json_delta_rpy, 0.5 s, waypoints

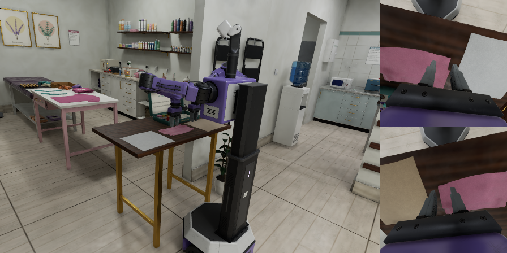R 380 -73 86, 0 0 -100, 0 100 0, 35. L 380 132 85, 0 0 -100, 0 100 0, 37. Base. Camera -735 1213 579, 63 -71 -31, -73 -68 7

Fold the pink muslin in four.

{"right": {"position": {"x": 13.8, "y": 2.4, "z": -72.7}, "rotation": {"roll": -0.1, "pitch": 0.2, "yaw": 0.0}}, "left": {"position": {"x": 8.7, "y": 0.4, "z": -72.6}, "grip": 0.36}, "base": {"forward": 0.2, "left": 0.0, "turn_left": 0.0}}
